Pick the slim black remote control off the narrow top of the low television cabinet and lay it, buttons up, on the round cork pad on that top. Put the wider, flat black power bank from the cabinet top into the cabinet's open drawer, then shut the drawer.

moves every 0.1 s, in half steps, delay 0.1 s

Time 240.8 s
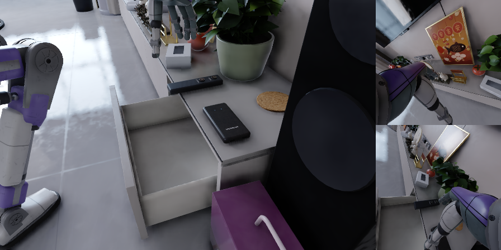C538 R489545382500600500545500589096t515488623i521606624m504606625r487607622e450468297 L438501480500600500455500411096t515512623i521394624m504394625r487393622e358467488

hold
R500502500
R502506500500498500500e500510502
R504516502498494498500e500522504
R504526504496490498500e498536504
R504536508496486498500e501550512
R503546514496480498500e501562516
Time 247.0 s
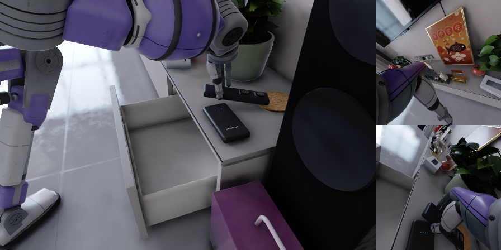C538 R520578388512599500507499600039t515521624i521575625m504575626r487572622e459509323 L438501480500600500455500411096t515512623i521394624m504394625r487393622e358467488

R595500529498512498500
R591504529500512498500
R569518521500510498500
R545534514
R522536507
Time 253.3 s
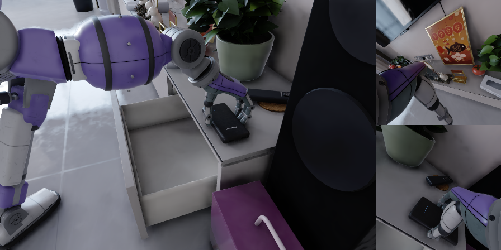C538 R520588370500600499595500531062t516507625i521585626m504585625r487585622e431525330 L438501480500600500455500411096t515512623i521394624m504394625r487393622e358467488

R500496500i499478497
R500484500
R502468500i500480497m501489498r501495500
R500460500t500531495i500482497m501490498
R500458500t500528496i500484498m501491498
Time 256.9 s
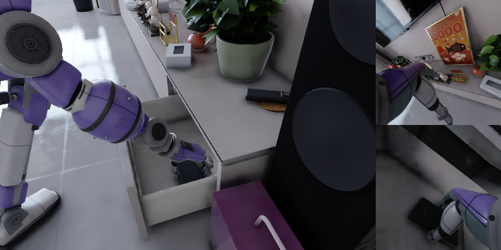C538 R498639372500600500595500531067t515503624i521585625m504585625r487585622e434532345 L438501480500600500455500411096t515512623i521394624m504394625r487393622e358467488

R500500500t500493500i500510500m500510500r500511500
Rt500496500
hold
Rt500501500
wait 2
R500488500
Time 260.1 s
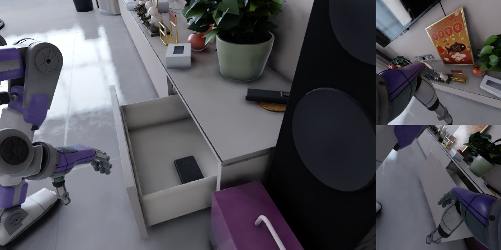C538 R438609339500600501545499589083t515498624i521596625m504596625r487596622e411492300 L438501480500600500455500411096t515512623i521394624m504394625r487393622e358467488

R555502517
R565498521
R579498528500500500500
R583498528r499502499
R585498528
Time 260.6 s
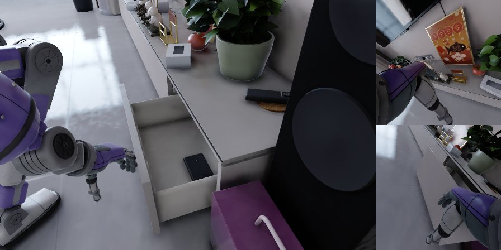C538 R453611344500600500545500589083t515498624i521596625m504596625r488595622e424496301 L438501480500600500455500411096t515512623i521394624m504394625r487393622e358467488

R585498528r499503499
R585498530r498503499
R583498530
R577498528
R565498523r499503499
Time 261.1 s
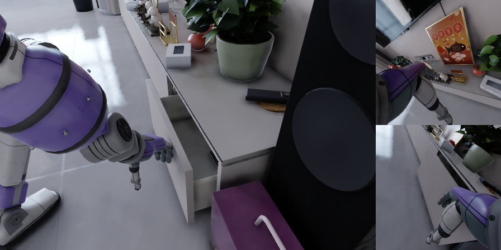C538 R475611351500600500545500589083t515498624i521596625m504596625r488595622e442498306 L438501480500600500455500411096t515512623i521394624m504394625r487393622e358467488

R549498516
R539498514
R530498509r499502500
R524498509
R512500503r500500501
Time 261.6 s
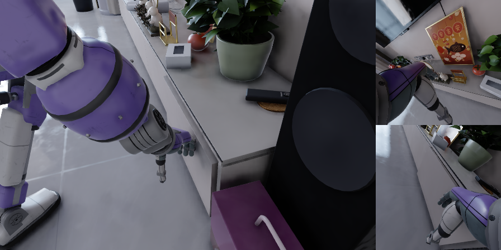C538 R488611355500600501545499589083t515498624i521596625m504596625r487598621e453498310 L438501480500600500455500411096t515512623i521394624m504394625r487393622e358467488

Rr501498501
hold
hold
R490494498t500499500i500502500m500502500r500501500
R476486493t500497500i500503500m500503500r500502500
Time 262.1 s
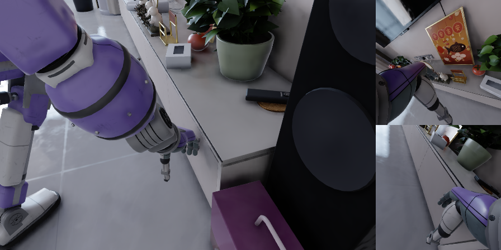C538 R489611356500600500545500589083t515498624i521596625m504596625r487597622e454498311 L438501480500600500455500411096t515512623i521394624m504394625r487393622e358467488

R459474486t500495500i500505500m500505500r500505500
R443464481t500497500i500502500m500502500r500502500
R437458479t500495499i500505499m500506500r500506500
R439458479t500498500i500503500m500503500r500503500
R455470484t500495499i500505499m500506500r500506500
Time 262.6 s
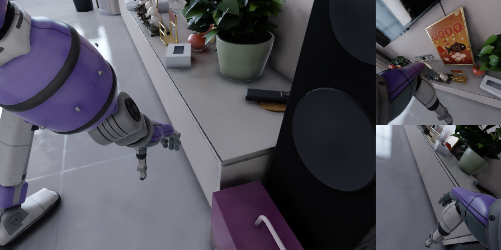C538 R476602351500600500545500589096t515492624i521602625m504602625r487603622e445491303 L438501480500600500455500411096t515512623i521394624m504394625r487393622e358467488

R470482491
R484492497
R494498498
R500500500
hold
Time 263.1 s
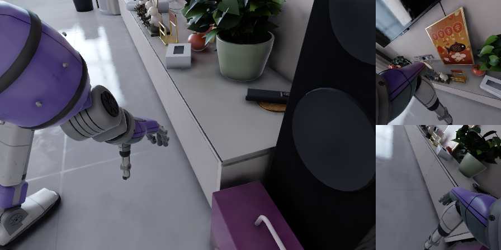C538 R470599350500600500545500589096t515488623i521606624m504606625r487607622e439486299 L438501480500600500455500411096t515512623i521394624m504394625r487393622e358467488

hold
hold
hold
hold
hold
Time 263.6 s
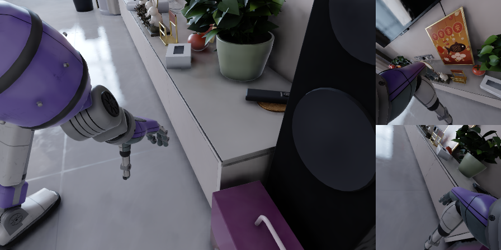C538 R470599350500600500545500589096t515488623i521606624m504606625r487607622e439486299 L438501480500600500455500411096t515512623i521394624m504394625r487393622e358467488

hold
hold
hold
hold
hold
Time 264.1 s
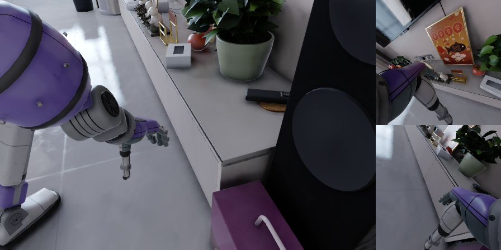C538 R470599350500600500545500589096t515488623i521606624m504606625r487607622e439486299 L438501480500600500455500411096t515512623i521394624m504394625r487393622e358467488

done
